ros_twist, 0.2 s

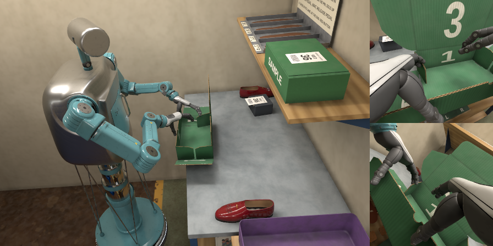R 409 96 958, 41 22 -88, 78 41 47, 96, tips 15 -12 123, 21 106 124, 4 106 125. L 423 212 923, 0 -65 -76, -100 2 -1, 96, tips -1 11 121, 22 -130 107, 3 -132 107. Base. Camera 484 -1147 1901, -4 80 -60, 100 -1 -8

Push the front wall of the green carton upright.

right_twist: {linear: {x: -0.028, y: -0.018, z: -0.004}, angular: {x: 0.05, y: 0.07, z: 0.21}}
right_gripper: {position: 0.096}
right_thumb: {thumb_x: 0.000, thumb_y: 0.000, thumb_z: 0.000}
right_index: {index_x: 0.000, index_y: -0.006, index_z: 0.000}
right_middle: {middle_x: 0.000, middle_y: 0.000, middle_z: 0.000}
left_twist: {linear: {x: 0.000, y: 0.000, z: 0.000}, angular: {x: 0.00, y: 0.00, z: 0.00}}
left_gripper: {position: 0.096}
left_thumb: {thumb_x: 0.000, thumb_y: 0.000, thumb_z: 0.000}
left_index: {index_x: 0.000, index_y: 0.000, index_z: 0.000}
left_middle: {middle_x: 0.000, middle_y: 0.000, middle_z: 0.000}
cmd_vel: {linear: {x: 0.000, y: 0.000}, angular: {z: 0.00}}
